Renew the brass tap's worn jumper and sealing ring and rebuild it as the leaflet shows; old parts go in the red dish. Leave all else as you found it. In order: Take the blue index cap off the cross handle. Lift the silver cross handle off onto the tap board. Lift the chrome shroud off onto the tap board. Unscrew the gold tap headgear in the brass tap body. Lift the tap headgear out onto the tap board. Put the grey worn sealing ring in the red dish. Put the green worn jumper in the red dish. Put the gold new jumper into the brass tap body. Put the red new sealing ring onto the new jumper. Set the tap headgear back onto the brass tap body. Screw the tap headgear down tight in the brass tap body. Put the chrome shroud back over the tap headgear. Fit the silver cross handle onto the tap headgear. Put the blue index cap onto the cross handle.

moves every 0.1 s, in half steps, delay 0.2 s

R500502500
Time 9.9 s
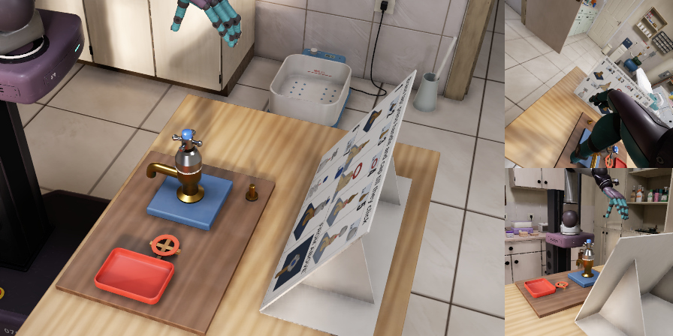C543 R482665524500600500597500475096t515488623i521606624m504606625r487607622l472604602e377589563

hold
Ri501500500r500489501l500498501
Ri502500500m501500500r500458494l502476507
Ri502500500m502500500r502437467l506446496
Rm502500500r503449447l507439468
Rr502477457l505461455
Rl501489465
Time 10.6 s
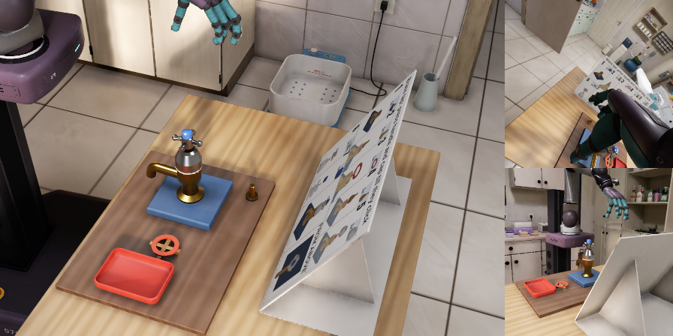C543 R482665524500600500597500475096t515488623i522605624m504606625r487577620l473589608e377589563

Rr500500496l500500486
Rt500501500i501499500m500499500r500501495l500501493
R495506482500508500500t500512501i500485501m500488500l501501496
R491516454500520500500i500485501
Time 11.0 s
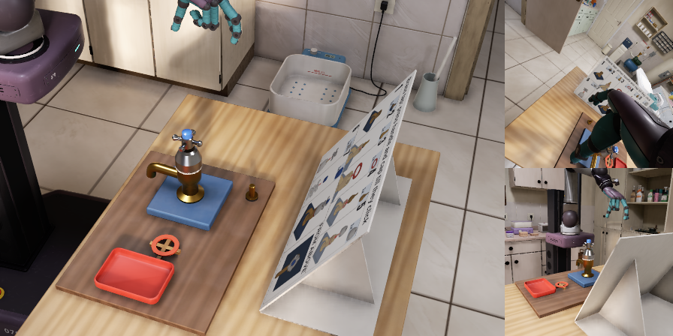C543 R482665524500600500597500475096t515488623i523606624m506606625r490539571l478538563e377589563

R487528417500538500500t500514501i500487500m500488500
R484536390500554500500t500512500i500489500m500488500
R482540375500564500500t500513500i500488500m500488500
R481544371500570500500t500513500i500488500m500488500
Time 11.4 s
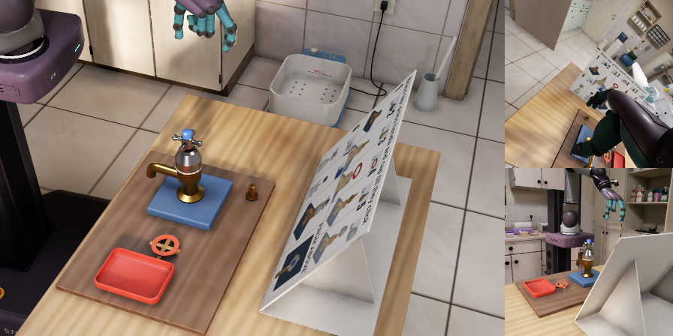C543 R481667520500600500595500469079t515499624i523591625m506595625r490540566l479539559e378590561

R479546369499572501500t500512500i500488500m500488500
R481546371497572500500t500510500i500490500m500488500
R484544385497566500500t500509500i500495500m500493500
R486540406497554500500t500502500i500497500m500495500
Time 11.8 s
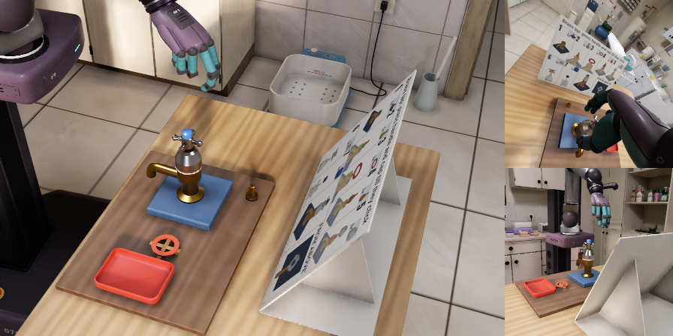C543 R478675496500600501573501432046t515516624i523575625m506579625r490540566l479539559e386591556

R490530437497536500500t500503500m500497500
Rt500503499i500496499m500497499
R497508489t501513497i500493498m500493498r500500497l500500498
R499502499500502500500t500505499i500498499m500497499r500500499l500500499
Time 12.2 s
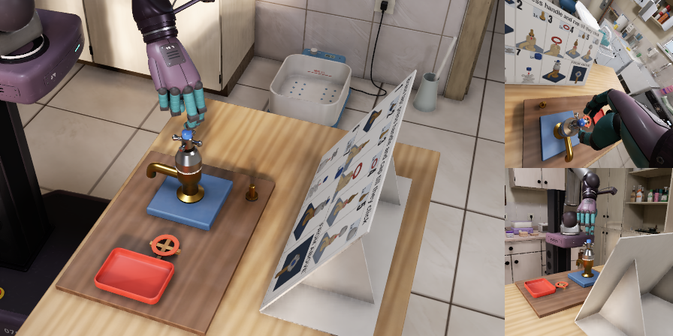C543 R476681480500600501549501413032t515523625i523569625m506571625r490540566l479539559e396593550

Rt501509498i500497500m500495499r500500498l500500498
Rt499494501i500505501m500503501r500500502l500500502
Ri500504501
Rt499493502
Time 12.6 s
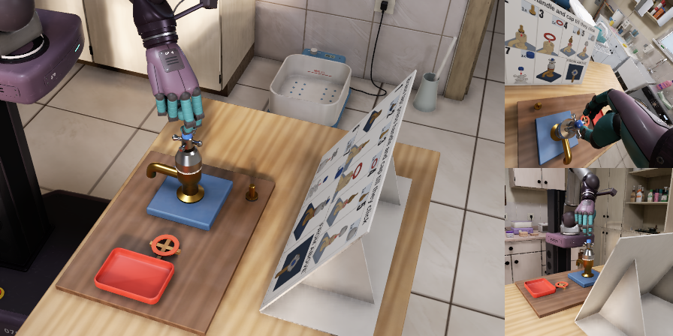C543 R475682477500600500544500410019t516531623i523565624m506565624r490540565l479539558e397594550

R499504499
R499518501
R499532501
R500538503
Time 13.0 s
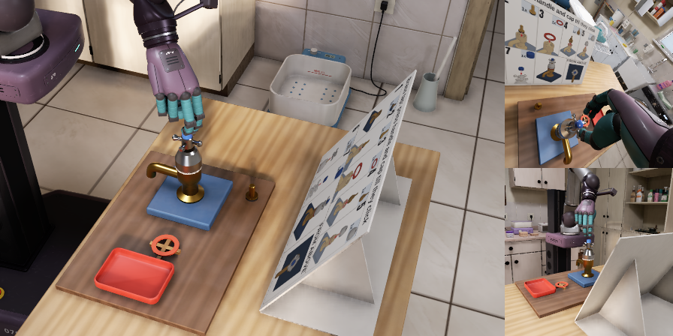C543 R475682477500600500544500410028t515525624i523569625m506568625r490540567l478539560e397594550

R499536501
R499524501
hold
hold
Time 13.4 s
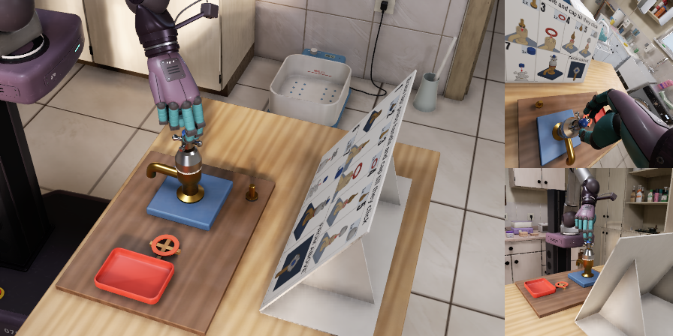C543 R475687477500600500544500410028t515525624i523569625m506568625r490540567l478539560e399595549

Rt500506500i500496500m500496500
hold
Rt500506500i500496500m500496500
Rt500505500i500496500m500496500
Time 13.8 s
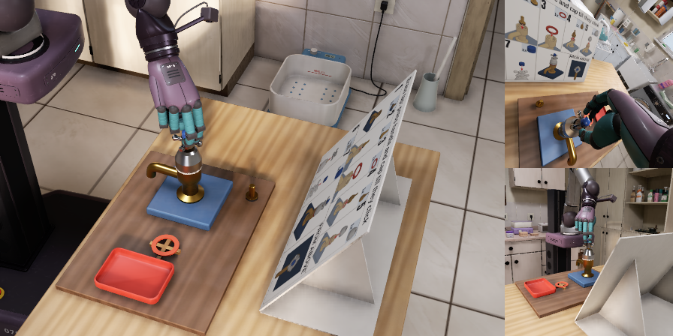C543 R475689477500600500544500410026t515526625i523568625m506568625r490540567l478539560e400595549

Rt500505500i500496500m500496500
Rt500500499i500495500m500496500
Rt500499499i500495500m500496500
Ri500497500m500496500
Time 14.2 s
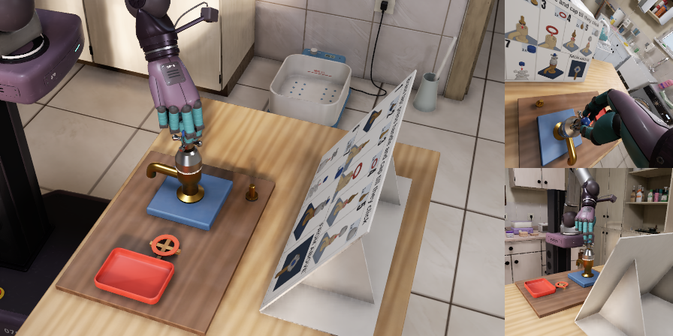C543 R475689477500600500544500410014t515532625i524562625m506562625r490540567l478539560e400595549

Rt501505499i500498499m500499499r500500499
Rt502515496i499494497m500495497r500500497l501500498
Rt502523492i498490496m500491495
Rt502523492i498489496m500489495r500500497l501500497
Rr500500497l501500497
Rr500500497
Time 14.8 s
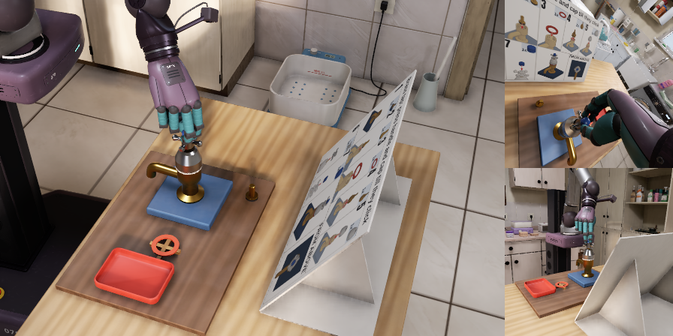C543 R475689477500600500544500410011t515533624i524559625m506560625r490540565l479539559e400595549

Rr500500497l500500498
Rr500500497l500500498
hold
Rm499488494r500501497l500501498
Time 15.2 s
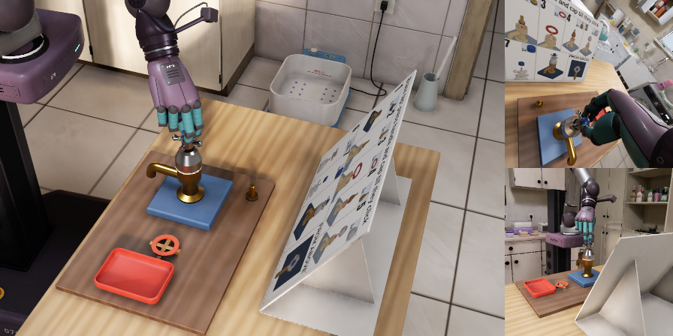C543 R475689477499600500544500410010t515534624i524559625m507560625r490540561l479539555e400595549

R500500500
R500496500
R500492500r500501499l500501498
R500488500
R500484500
R497482500t503522491m499492496r499501499
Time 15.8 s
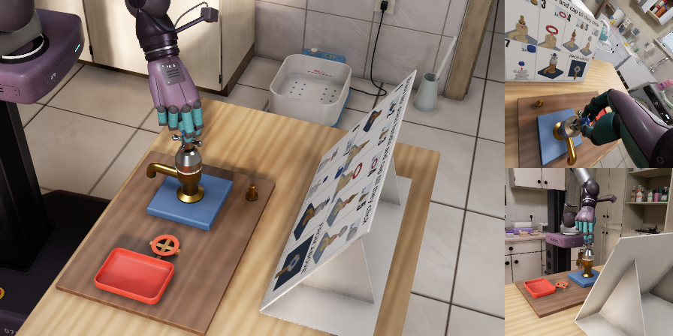C543 R475689477499600500544500410010t515534624i524559625m506560625r490541557l478540553e400595549

R497484500
R497488500
hold
hold
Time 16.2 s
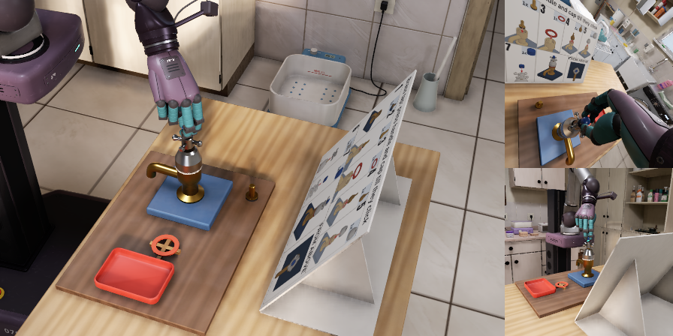C543 R475685477500600500544500410008t515535624i524560625m505557624r490542556l478541551e399594550

Rt503520492i497487495r500501499l500501500
hold
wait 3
R473498488t502519492i498490496m500493497
R445496474t502516494i498491497m501495498
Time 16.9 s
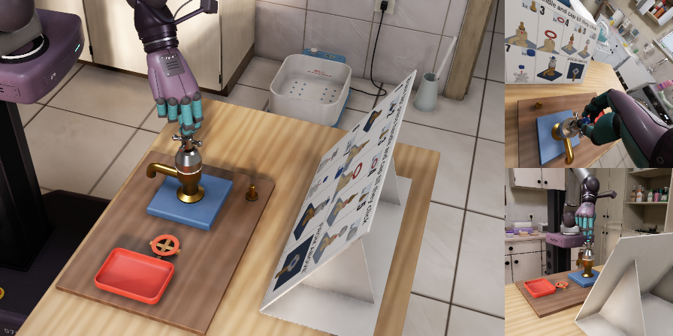C543 R475685477500600500544500410008t515536624i524560625m505557624r490543556l478542551e398594550

R413506458t502514495
R398524452t502513496m500496499
R398556452t501512496
R409580457t501512496i498491497
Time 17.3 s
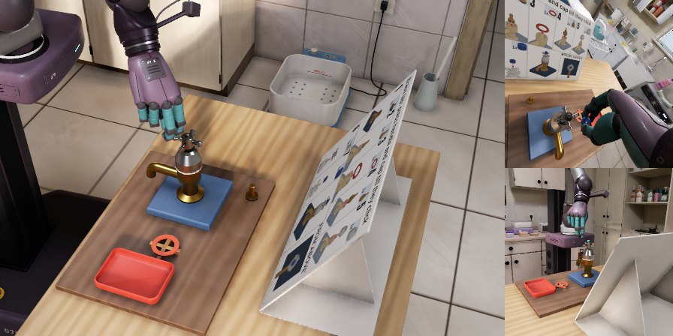C543 R466685473500600500544500410009t515535623i524560625m506558624r490543556l478542551e395593550

R428604466t501511496i498492497m500496498
R445618474
R460628482
R473632488
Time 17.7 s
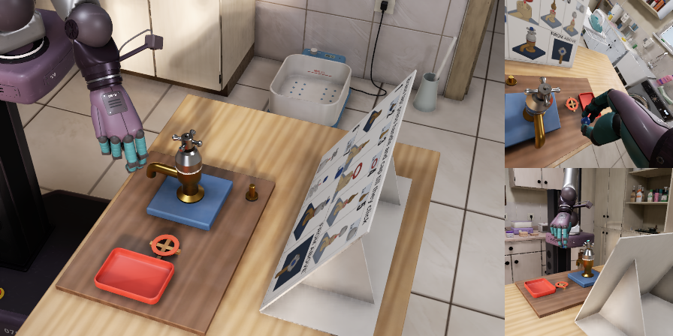C543 R451699465500600500544500410009t514535624i524560625m506558625r490543556l478542551e393594546

R484624494t502511497i499493498m500497499
R491612498
R494586497
R497560500
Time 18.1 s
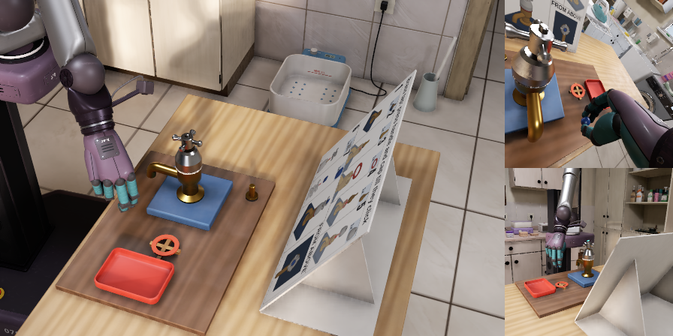C543 R446720463500600501544501410009t514534624i524560625m506558624r490543556l478542551e403600536

R499532501
hold
hold
R499504501500500500500
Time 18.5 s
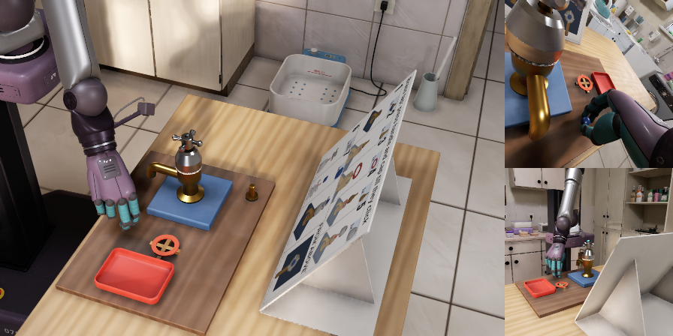C543 R446730463500600500544500410009t514534624i524560625m506558625r490543556l478542551e412605532

hold
R500502500
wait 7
Rm500498499
Rt501505499i499497499m500499500
Rt500499500i500501500m500501500
Rt500498500i500503500m500502500
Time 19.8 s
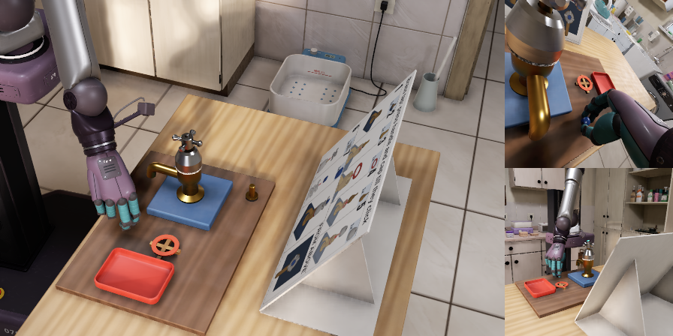C543 R446730463500600500544500410009t514534624i524560625m506558625r490543556l478542551e412606532

Rt500496500i500504500m500504500
Rt500493500i500506500m500508500r500498502l501499502
Rt501492500i500507500r500499504l500499503
Rt501493500i500506500r500497505l500499504
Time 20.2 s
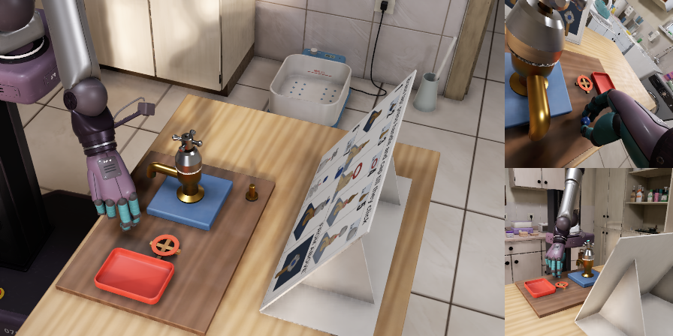C543 R446730463500600500544500410014t514532624i524562625m506561625r490543556l478542551e412606532

Rm501501500r500499506l501497504
Rt500500501r500500504l501498505
Rt500504500i499500500r500500505l501499504
Rt501509499i499497500m500497500r500500501l501500501
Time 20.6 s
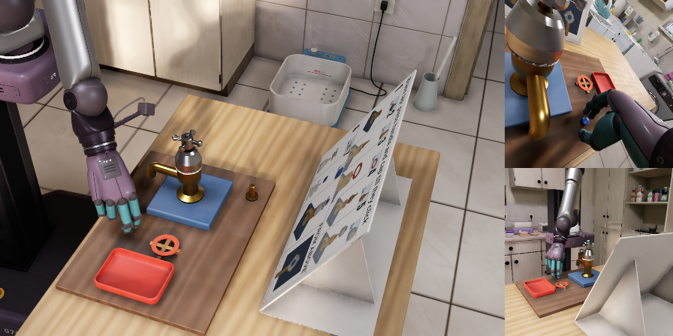C543 R446730463500600500544500410028t515524624i524569625m506567625r490540561l478540555e412606532

Rt501514497i499494499m500495499r500500497l501501498
Rt501512497i500494499m500495498r500500497
Rt499494501i501501501m500503501r500500502l500500502
R499500501t499489502r500499503l500499503
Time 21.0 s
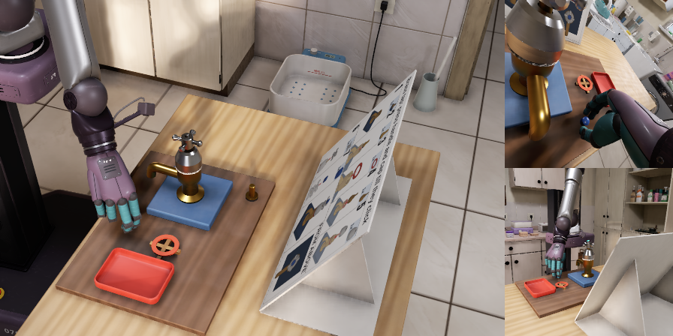C543 R446730463500600500544500410022t516530624i523567625m506566625r490540564l479539558e412606532

R499494501t499489502i501503501r500500502e500494500
R500484500t500496501i500503500r500500501l500500501e500484500
R500472500i500501500e501470499
R499460499t500501500e500458500
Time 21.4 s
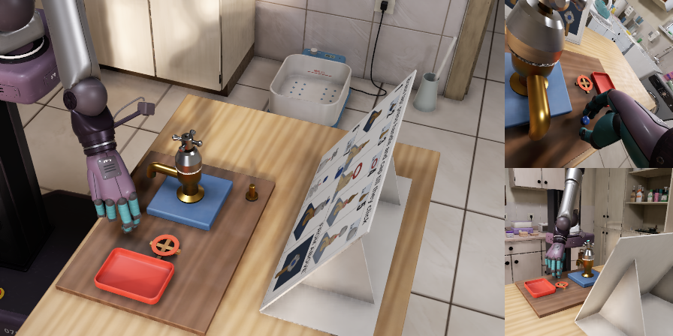C543 R446730463500600500544500410024t515527624i524566626m506567625r490540565l479539559e412605532

R497448500i500499500e496448502
R497440500t500501500e492442503
R499438501e492442503
R500444500e496444502
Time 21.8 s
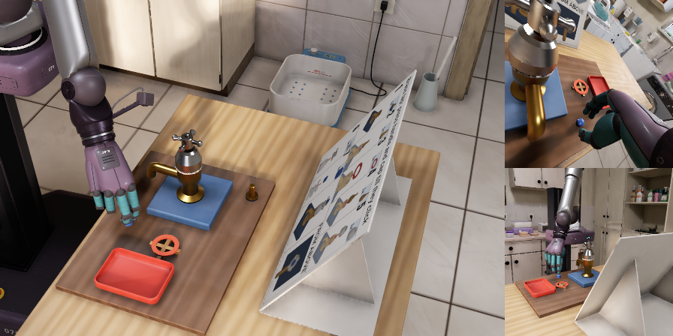C543 R446724463500600500544500410027t515525625i524568626m506567626r490540566l479539560e412599532

R500448500e499448501
R500452500e500450500
R499454501e503452500
R499452501e501450499
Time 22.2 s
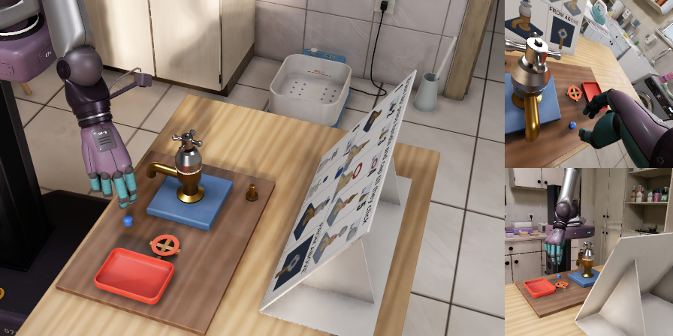C543 R446713463500600500544500410026t515526625i524567625m506567626r490540566l479539560e411589532

R499450501e500448500
R500448500e499448499
R499452499e501450499
R499452499e501450499
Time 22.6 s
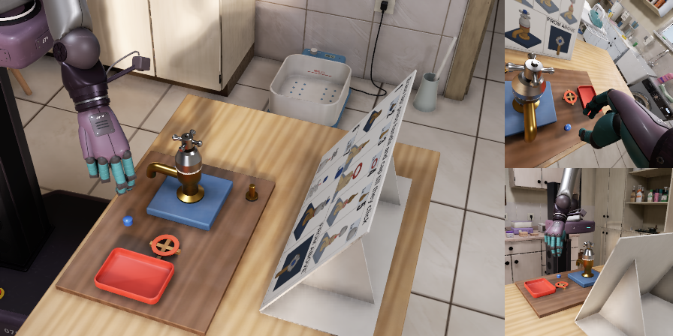C543 R446704463500600500544500410026t515526625i524567625m506567626r490540566l479539560e411580532

R497452500e503450500
R499450501e500448500
R499450501e500448500
R500450500e500448500
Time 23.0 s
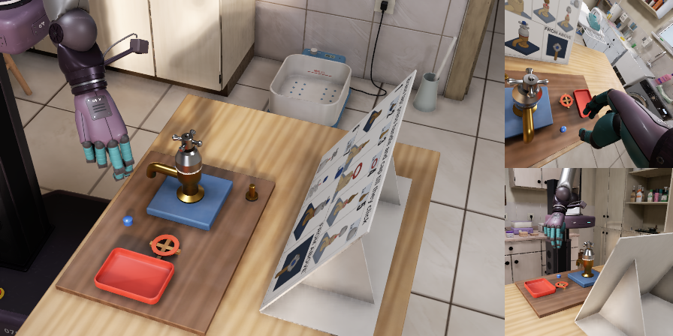C543 R446695463500600500544500410026t515526625i524567625m506567626r490540566l479539560e411571532

R500450500e500448500
R500454500e503450500
R499460501e508454497
R499472501e510466495
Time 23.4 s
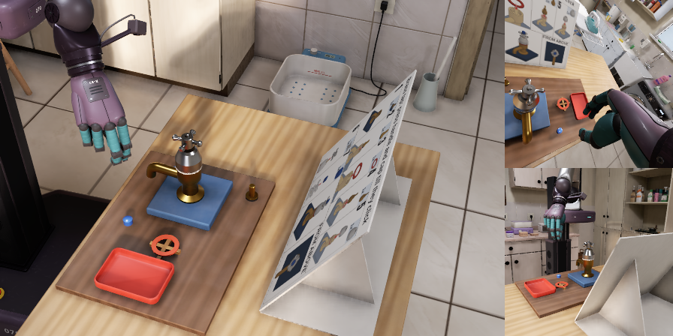C543 R446686463500600500544500410026t515526625i524567625m506567626r490540566l479539560e411562532

hold
hold
hold
hold
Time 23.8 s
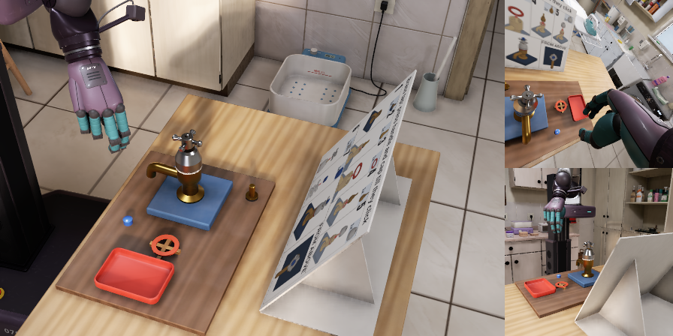C543 R446680463500600500544500410026t515526625i524567625m506567626r490540566l479539560e412556532

R523500510t500493500i500507500m500507500
R549504524500502500500
R581508536
R598510544499504499500
R605512548499504499500
